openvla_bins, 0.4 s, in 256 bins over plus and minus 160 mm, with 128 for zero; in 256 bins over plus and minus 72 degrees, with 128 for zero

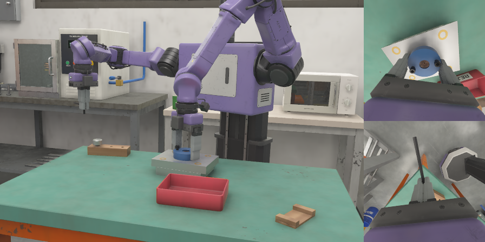R -364 -56 1395, -2 98 18, 78 -10 62, 5. L 12 95 1126, -3 98 18, 63 16 -76, 74. Base. Camera 360, 2 -98 -18

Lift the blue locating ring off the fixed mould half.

128 128 128 128 128 128 1 127 123 127 128 128 128 174 128 128 128
